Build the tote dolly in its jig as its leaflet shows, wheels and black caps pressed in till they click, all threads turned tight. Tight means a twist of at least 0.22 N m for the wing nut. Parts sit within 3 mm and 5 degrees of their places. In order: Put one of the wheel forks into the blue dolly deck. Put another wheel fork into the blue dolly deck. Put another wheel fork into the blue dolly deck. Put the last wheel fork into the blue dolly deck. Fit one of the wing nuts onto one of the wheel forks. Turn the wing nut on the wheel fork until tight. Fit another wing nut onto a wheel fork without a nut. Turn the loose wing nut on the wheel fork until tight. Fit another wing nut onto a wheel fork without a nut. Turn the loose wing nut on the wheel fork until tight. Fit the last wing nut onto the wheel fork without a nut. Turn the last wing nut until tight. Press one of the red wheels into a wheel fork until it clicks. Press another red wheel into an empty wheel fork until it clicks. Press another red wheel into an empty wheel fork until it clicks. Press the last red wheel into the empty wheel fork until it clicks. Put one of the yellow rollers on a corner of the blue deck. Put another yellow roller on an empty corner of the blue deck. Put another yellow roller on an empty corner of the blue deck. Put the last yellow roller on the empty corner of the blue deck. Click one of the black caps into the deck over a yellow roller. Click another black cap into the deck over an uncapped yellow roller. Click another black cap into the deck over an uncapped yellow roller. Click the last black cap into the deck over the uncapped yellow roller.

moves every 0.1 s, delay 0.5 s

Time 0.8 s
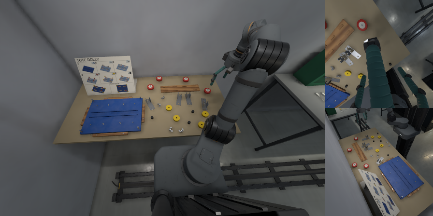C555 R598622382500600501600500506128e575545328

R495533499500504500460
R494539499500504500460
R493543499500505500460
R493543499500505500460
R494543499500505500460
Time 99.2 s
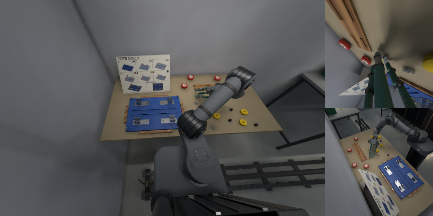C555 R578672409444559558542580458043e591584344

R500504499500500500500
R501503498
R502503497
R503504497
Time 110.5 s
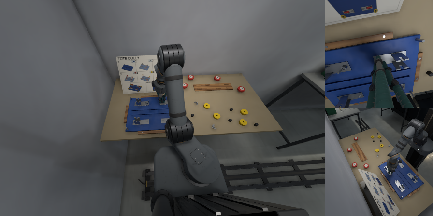C555 R500671387500600500591500541017e509556346

R500501500500555499500
R500501500500555499500
R500501500500556499500
R500501500500556499500
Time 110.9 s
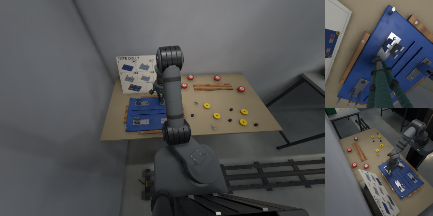C555 R500671387499600500587500451017e508557345

R500501500500555499500
R500501500500555499500
R500501500500554499500
R500501500500550499500
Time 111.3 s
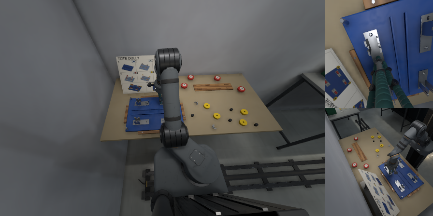C555 R500671387499600500532500405017e506558343

R500501500500543500524e496507496
R500501499499532500500
R501501499499520500500
R500500501500509499500
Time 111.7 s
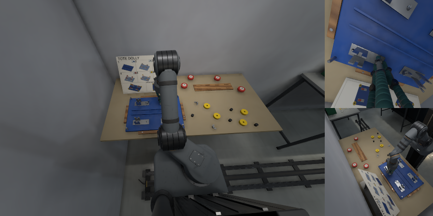C555 R500671387500600501451500413017e505560342

R500500501500501499500
R499499500500487500500
R500500500500473500500
R500500500500459500500
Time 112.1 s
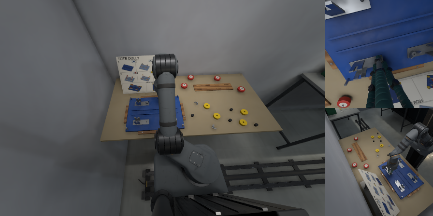C555 R500672387500600500410500455033e504562341

R500500500500450501500
R500500500500446501500
R501500500500445500500
R500500501499445500500
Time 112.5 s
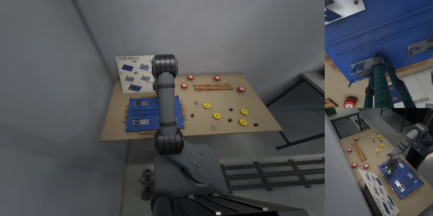C555 R500671387500600500416500446041e504562341

R500500501499446500500
R501500500500446500500
R500500499500445501500
R500500500499445501500
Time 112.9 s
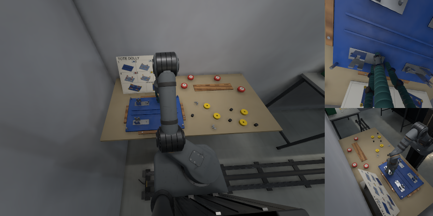C555 R500672387500600501486501401041e505560342

R500500501499446500500
R500500501499446500500
R500500499499445500500
R501500500500445501500
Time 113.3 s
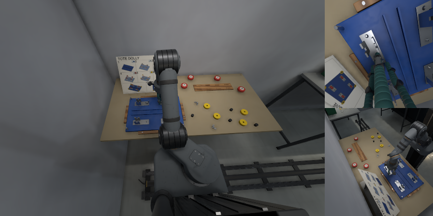C555 R500672387501600501555500417041e506558344

R501500500500446501500
R501500500499446500500
R500500500499445500500
R500500500499445500500
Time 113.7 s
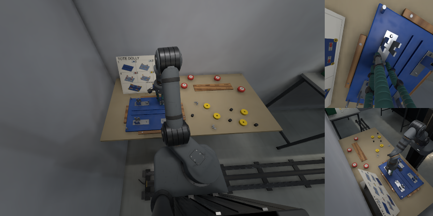C555 R500672387501600500600499495041e508557345

R500500500500445500500
R500500501500446501500
R500500500499446501500
R501500500499445500500
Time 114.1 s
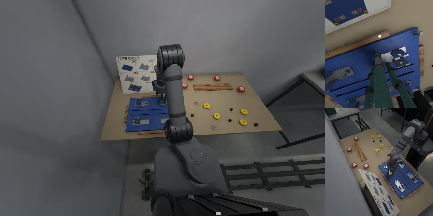C555 R500671387500600500578500562041e510556347

R500500500500446500500e501500501
R500500500500448500500
R500500500500451500500
R501500501499462500500
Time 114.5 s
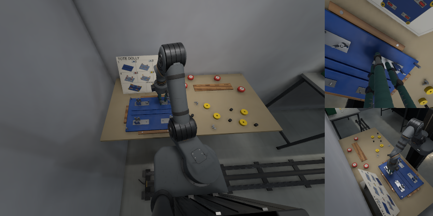C555 R500671387500600500507500600041e512555348

R500500501499475500460
R499500500500485500500
R500500499500493500500
R501500500500498500500
